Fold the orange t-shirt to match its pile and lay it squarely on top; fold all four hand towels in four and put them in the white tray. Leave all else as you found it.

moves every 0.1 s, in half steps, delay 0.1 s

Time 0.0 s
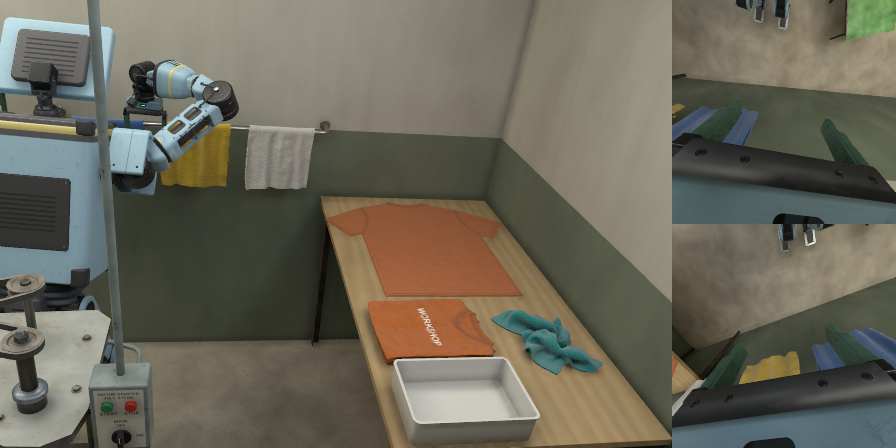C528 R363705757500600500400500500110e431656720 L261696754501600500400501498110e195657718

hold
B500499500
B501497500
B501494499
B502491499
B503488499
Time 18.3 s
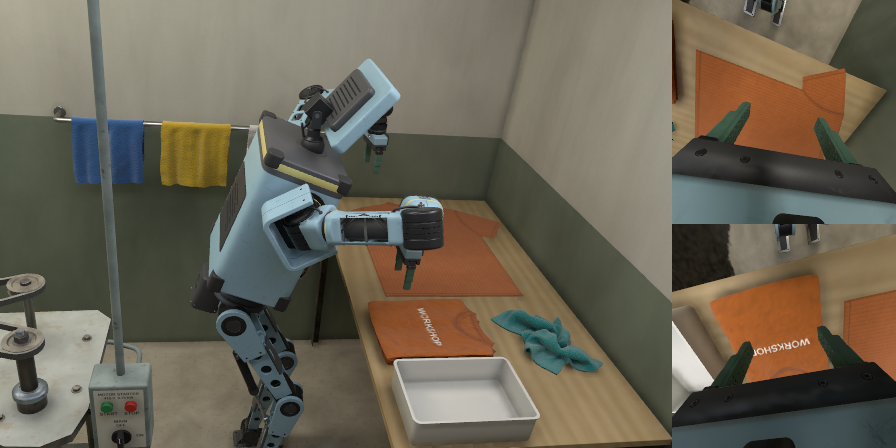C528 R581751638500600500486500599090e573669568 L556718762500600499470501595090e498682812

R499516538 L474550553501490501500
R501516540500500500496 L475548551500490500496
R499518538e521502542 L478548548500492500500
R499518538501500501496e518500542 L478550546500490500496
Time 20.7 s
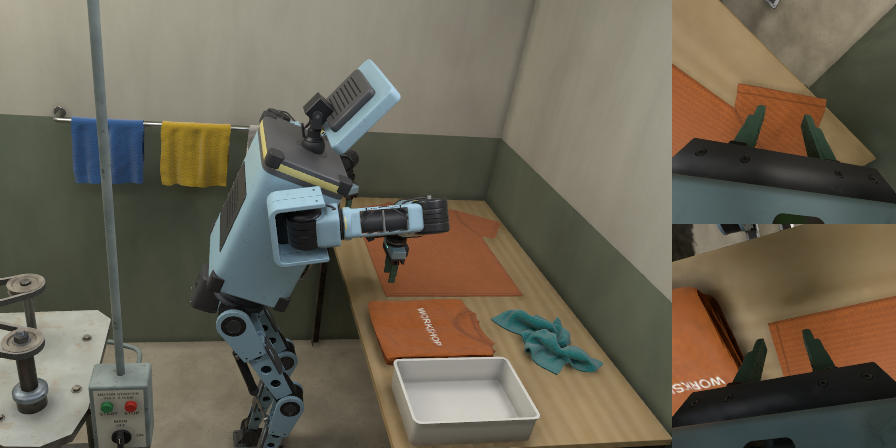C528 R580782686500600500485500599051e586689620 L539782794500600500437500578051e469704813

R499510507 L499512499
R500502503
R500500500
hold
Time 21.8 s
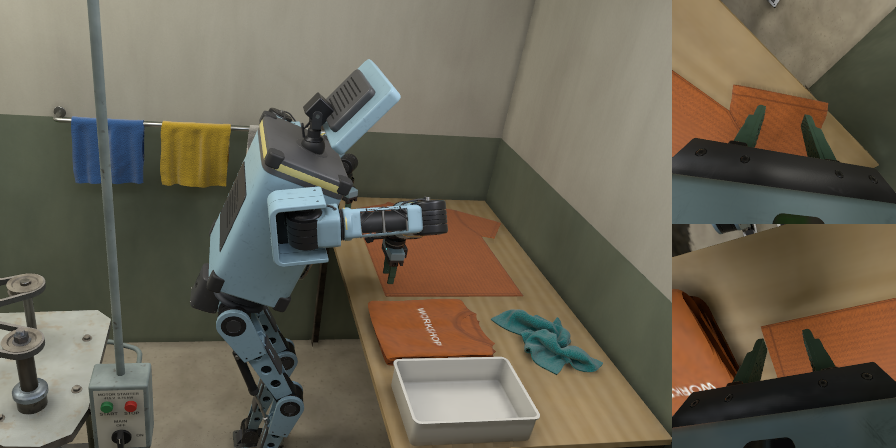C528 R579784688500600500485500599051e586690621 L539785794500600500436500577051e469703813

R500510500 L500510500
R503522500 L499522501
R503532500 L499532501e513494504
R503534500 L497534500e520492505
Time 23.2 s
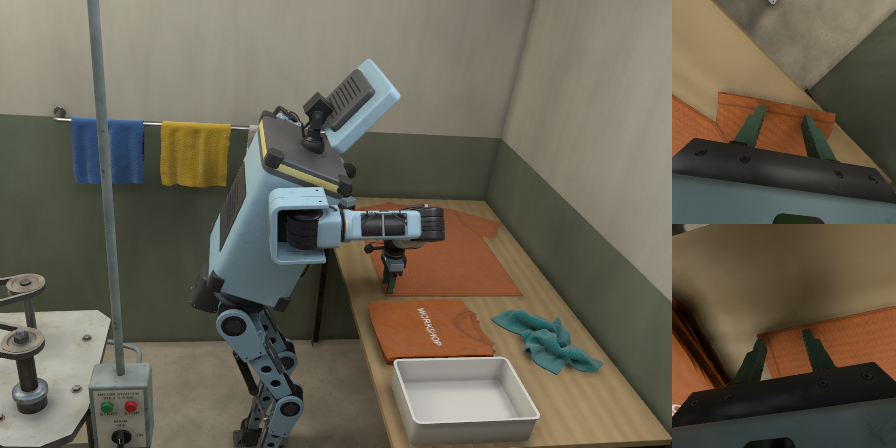C528 R580794687500600500485500599051e586697623 L538795795500600500436500577051e474702814

R499506501500500500493 L500504500500500500493
R500504503 L500502500
R500500506500500500494 L500502500499500499493
R500500506 L500504500
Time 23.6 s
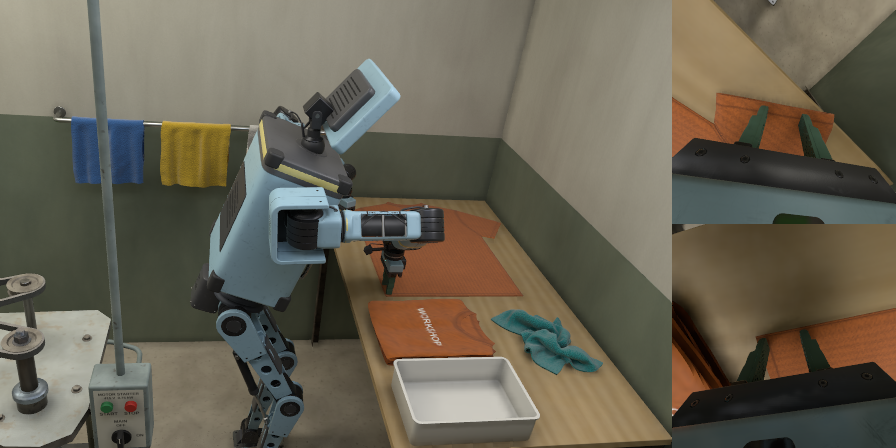C528 R580795687500600500485500599038e586698624 L538795795500600500436500577038e474702814

R500500506500500500493 L500506500500500500494
R500500506 L500506500
R499502507500500500494 L500506500500500500493
R497504506
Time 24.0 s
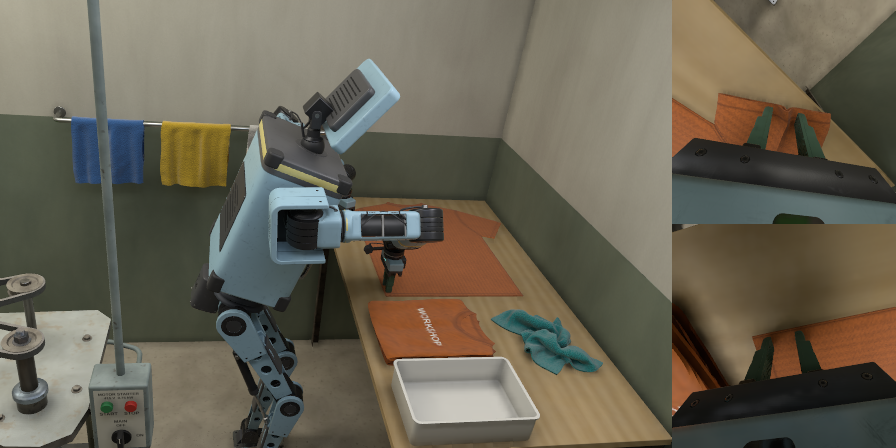C528 R580795689500600500485500599025e586698625 L538796795500600500436500577026e475702814

R499506507500500500494 L500504500500500500493
R500506506
R500506506500500500494 L500504500500500500494
R499506507
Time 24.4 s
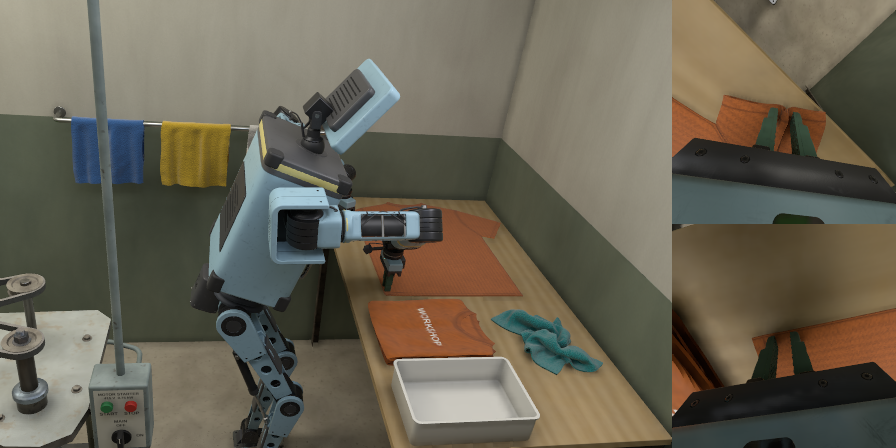C528 R580796690500600500485500599014e585699626 L538796795500600500436500577014e475702814

R499506507500500500495 L499506501499500501495
R499506507
R497506506499500501495 L499504501500500500495
R497506506
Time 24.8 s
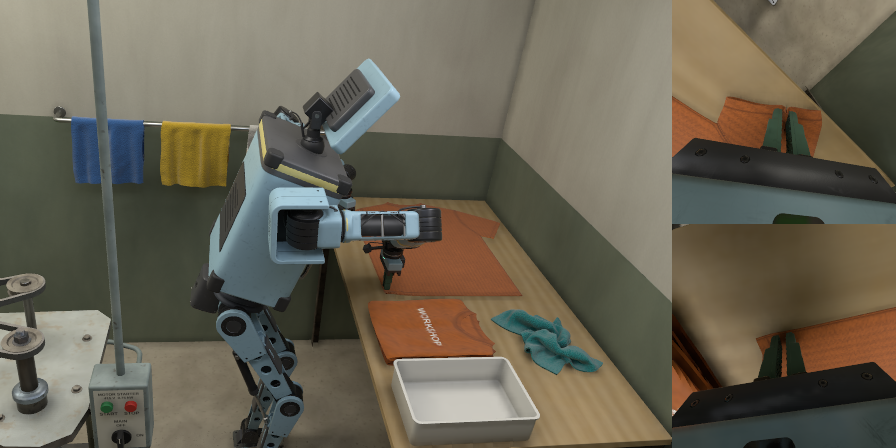C528 R580796691501600500486500599002e585700627 L538796795500600500436500577004e475702814

R497504506
R499506504 L500506500
hold
hold
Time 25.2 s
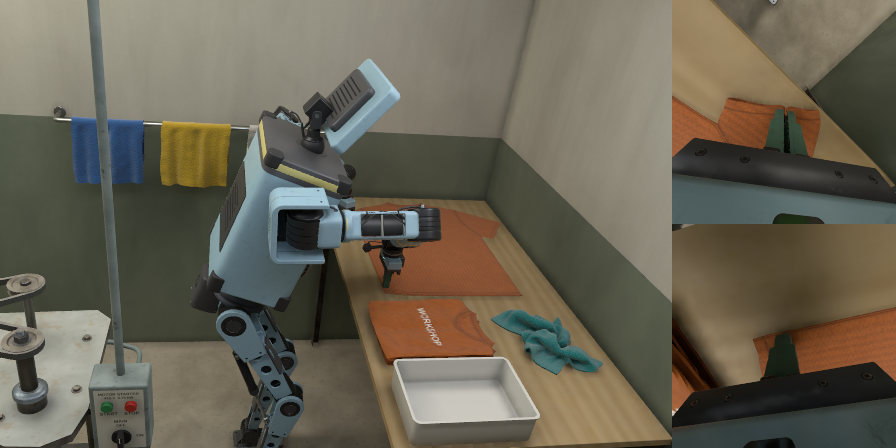C528 R580796692500600500486500599000e585700628 L538796795500600500436500577004e475702814

L499504501
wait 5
R501494501
R501484501500500500520
R503484503
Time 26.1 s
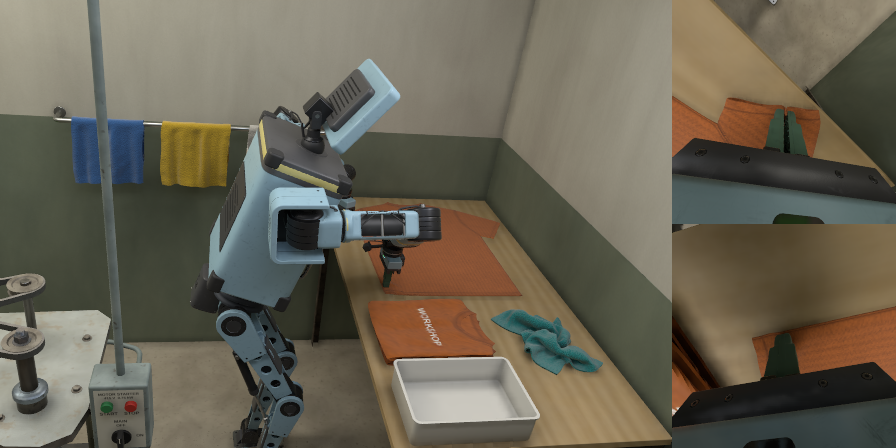C528 R580795692500600500485500599000e585699628 L538796795500600500436500577004e475702814

R504488504500500500540
R506494506501500501540
R504500507501500501529
R503506506500500500500
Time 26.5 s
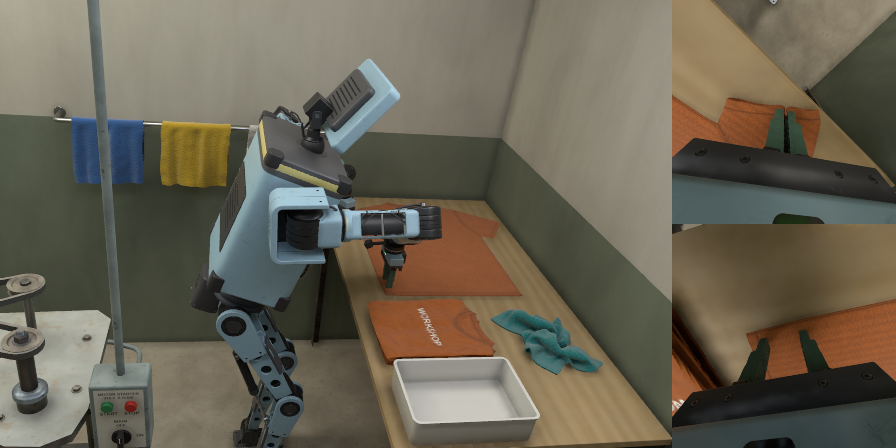C528 R581793693500600500486500599056e585698627 L538796795500600500436500577004e475702814

R501510504
R501510501
R500510500
hold
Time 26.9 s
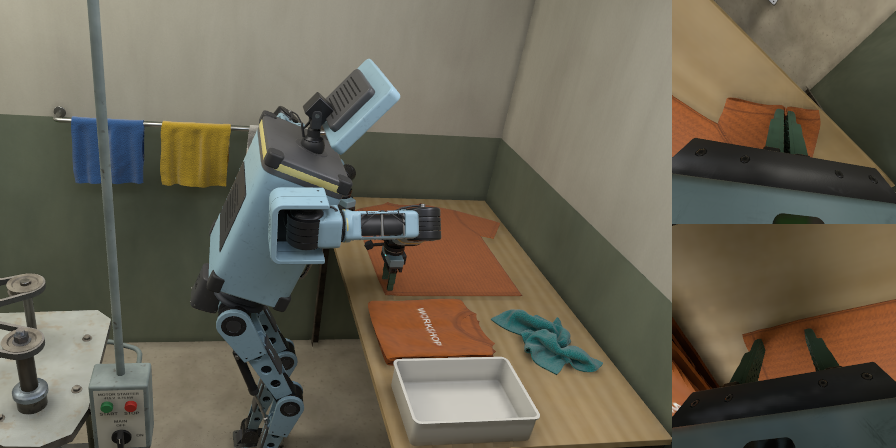C528 R581795694500600500485500599056e585700628 L538796795500600500436500577004e475702814

hold
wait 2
R500504500
R500508500
R500508500
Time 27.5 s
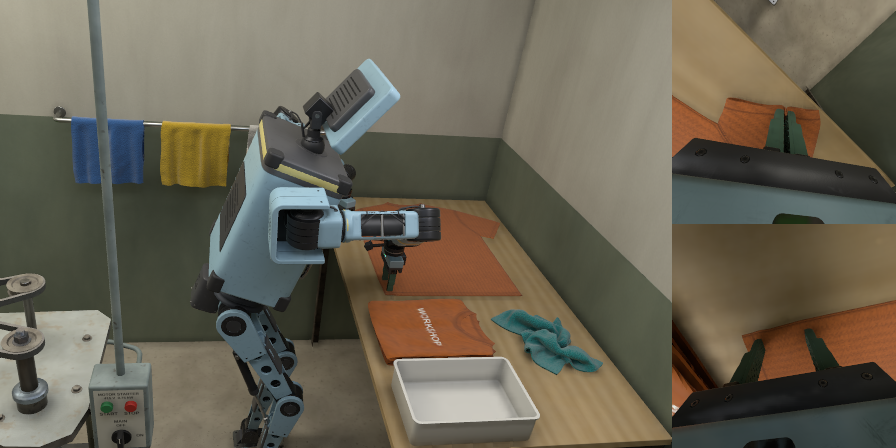C528 R581796694500600500485500599056e585700628 L538796795500600500436500577004e475702814

R501508501500500500493
hold
hold
hold
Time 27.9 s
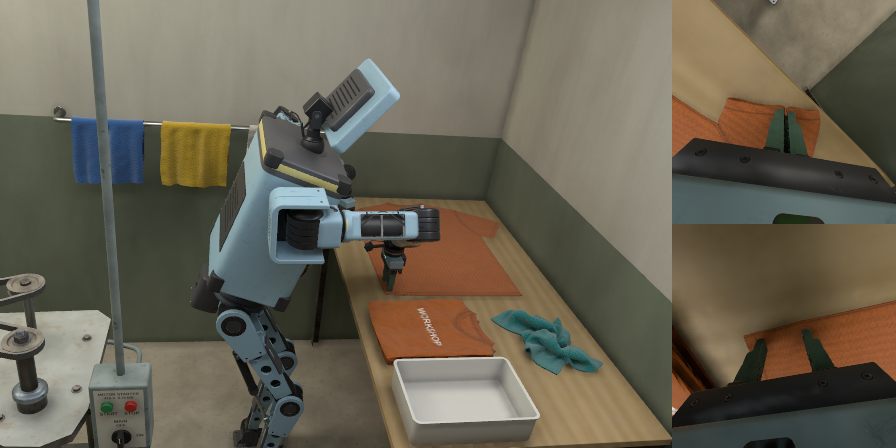C528 R581796694500600500486500599050e585701629 L538796795500600500436500577004e475702814

R500506500500500500494
hold
R499506499500500500497
hold
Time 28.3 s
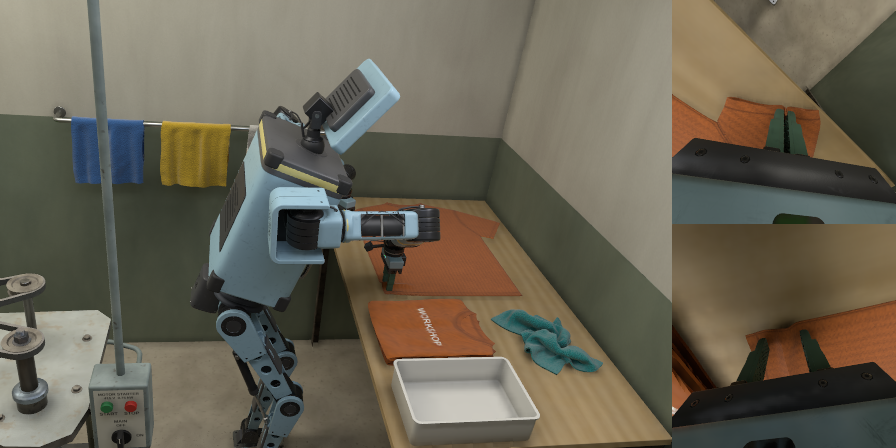C528 R581796694501600500486500599042e585700629 L538796795500600500436500577004e475702814

R499506499501500501495
hold
R500508500
hold
R500506500500498500494
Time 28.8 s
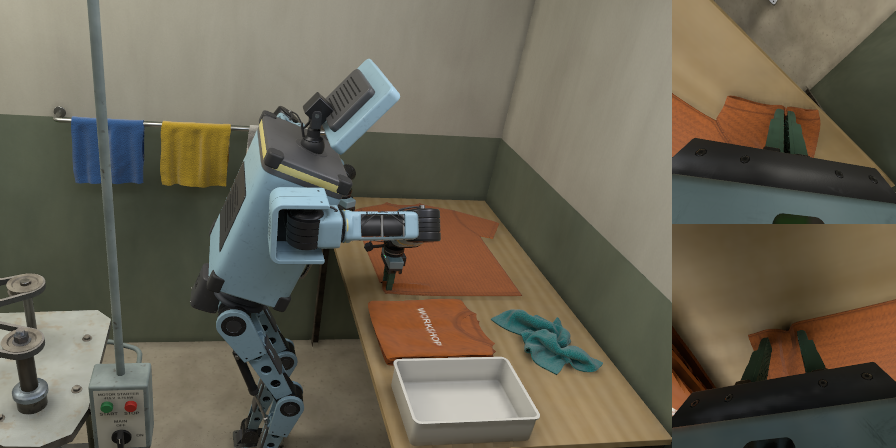C528 R581796694500600500486500599037e585701628 L538796795500600500436500577004e475702814

hold
hold
hold
R499506499499500501493
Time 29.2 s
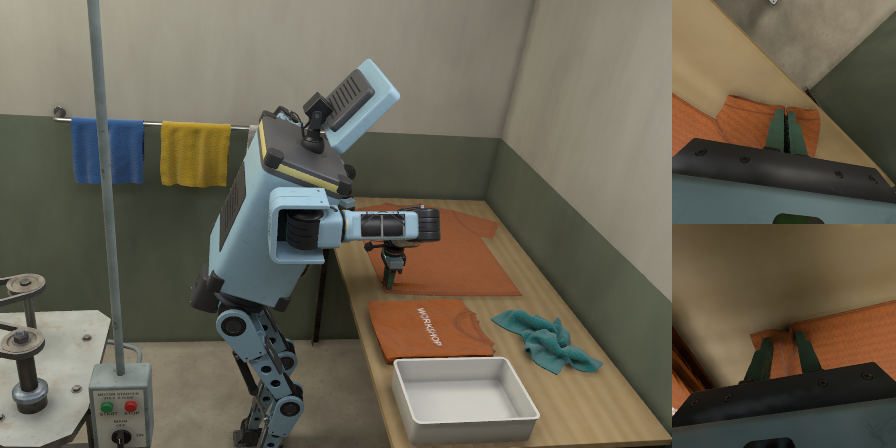C528 R581796694500600500485500599032e585700629 L538796795500600500436500577004e475702814

hold
hold
R500508500
R500508500500500500493
hold
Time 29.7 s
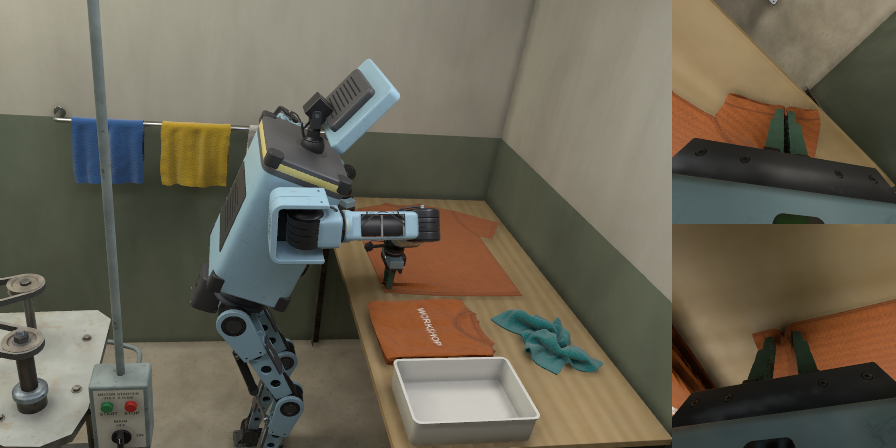C528 R581796694500600500485500599020e585701629 L538796795500600500436500577004e475702814

R499506499
hold
R499508499500500500493
hold
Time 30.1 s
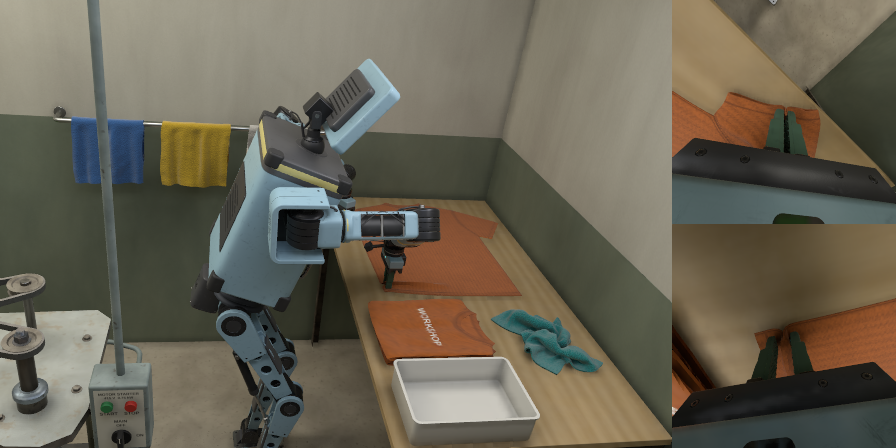C528 R581796694501600500485500599013e585701629 L538796795500600500436500577004e475702814

R499506499
hold
R499506499500500503495
hold
R499508499
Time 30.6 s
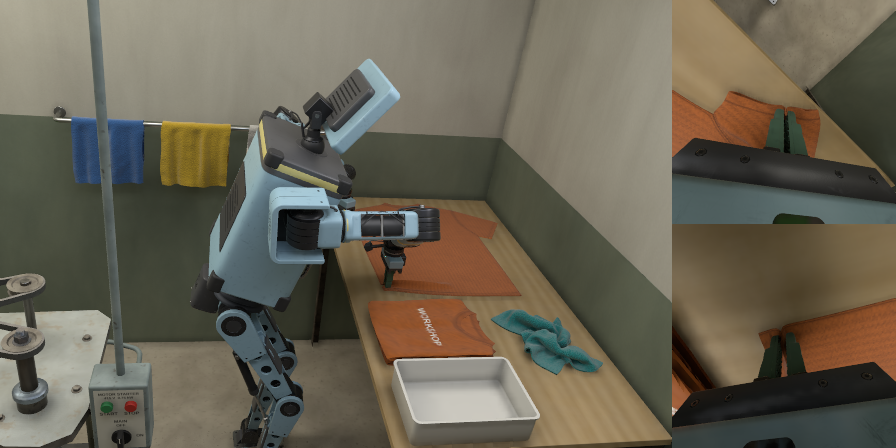C528 R581796694500600500485500599007e585701628 L538796795500600500436500577004e475702814

hold
hold
hold
R499506499
hold
hold
R499508499
hold
hold
hold
R499506499
hold
hold
R499508499
hold
hold
hold
R499506499
hold
hold
R499508499
hold
hold
hold
hold
R499506499
hold
hold
R499508499
hold
hold
hold
R499506499
hold
hold
R499508499
hold
hold
hold
hold
R499506499
hold
hold
R499508499
hold
hold
hold
hold
R499506499
hold
hold
R499508499
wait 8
R499506499
R499504499 L497502500
R497502497 L497500500
R494498497 L494496500
R491494497 L492492500
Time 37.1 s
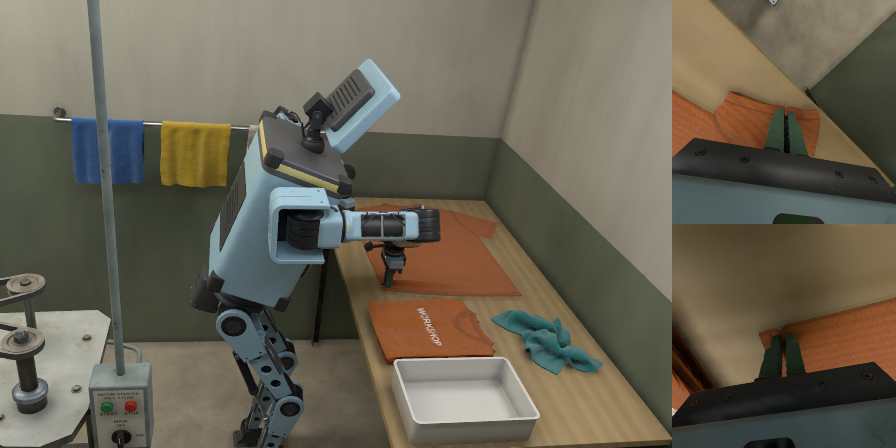C528 R581796694500600500485500599007e585701628 L538796795500600500436500577004e474702814

R489490497 L489490500
R486490497 L489492500
R490494499500500500495 L493496499
hold
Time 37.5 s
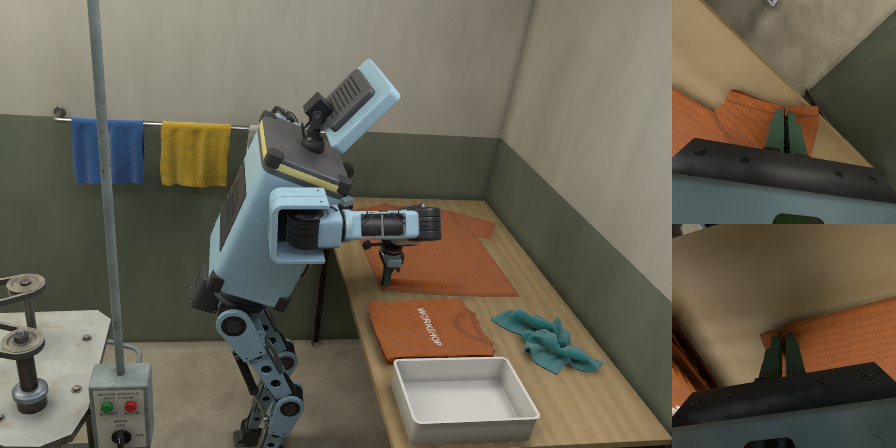C528 R578794693500600500485500599006e585699628 L535794795500600500436500577004e471702813

hold
hold
L499500501
hold
hold
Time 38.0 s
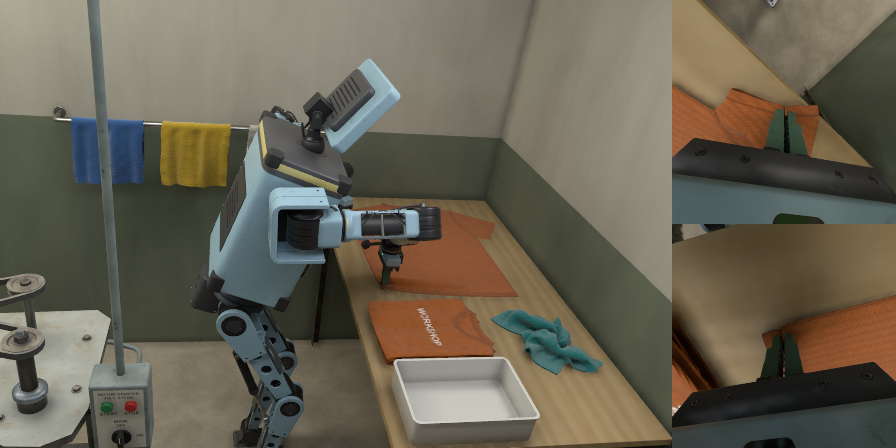C528 R578794693500600500485500599004e585699628 L535794795500600500436500577004e471702813

hold
hold
hold
hold
R497502500
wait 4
R494494497 L493498499
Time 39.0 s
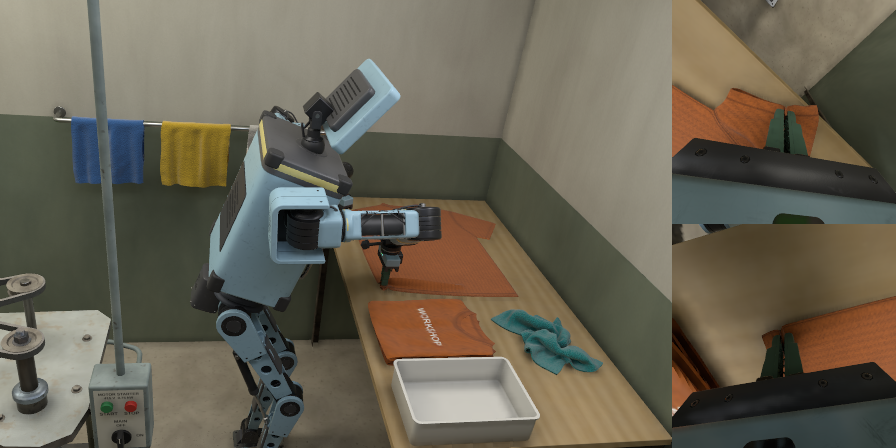C528 R578794693500600500485500599004e585699628 L535794795500600500436500577004e471702813

R487490496 L484496499
R480490498 L479496499
R477494498 L477496498
R474498495 L476496496
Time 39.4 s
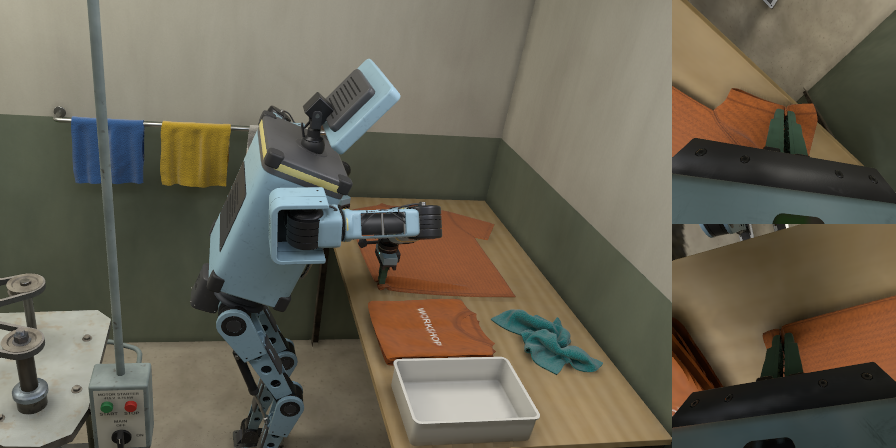C528 R574792693500600500485500599004e585697628 L531793794500600500436500577004e466702812

R472498495 L473496496
R469498495 L470498496
R467496496 L470498496
R466498495 L467496496
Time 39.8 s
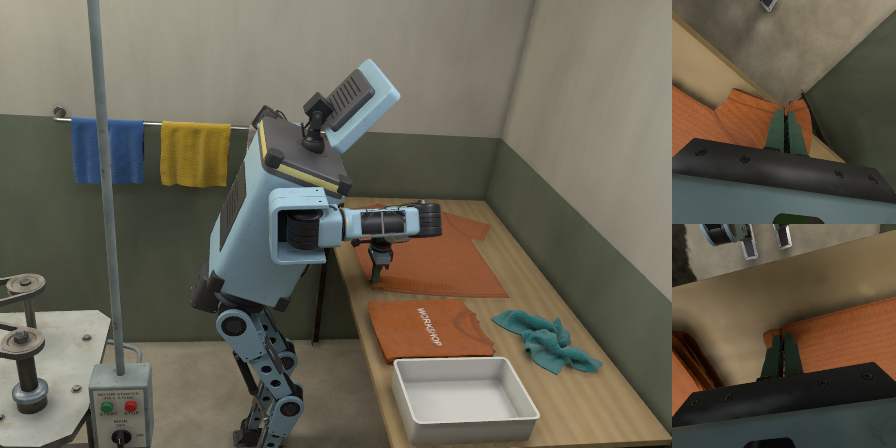C528 R567792692500600500485500599004e585696629 L525792793500600500436500577004e460701810

R463498495 L465496496
R459498494 L462498496
R457498492e495492517 L460498495
R456498494 L459498494
